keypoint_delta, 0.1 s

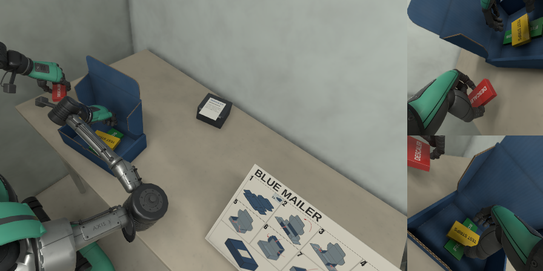R -284 684 562, 0 100 2, 33 -2 94, 62, tips 15 8 125, 21 85 125, 4 85 125, -13 86 122, -28 88 109. L -461 649 708, -10 94 32, -95 1 -32, 25, tips 15 -19 124, 15 -73 125, 6 -45 62, -10 -42 56, -22 -42 51. Base. Camera 775, 10 76 64, 99 -13 0

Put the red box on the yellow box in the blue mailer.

R494476489499501496502501504t500499500i500499500m500499500r500499500l501499500 L500500500515499505486499495t501488498i501510498m500500501r500500500l501500500 B500500500
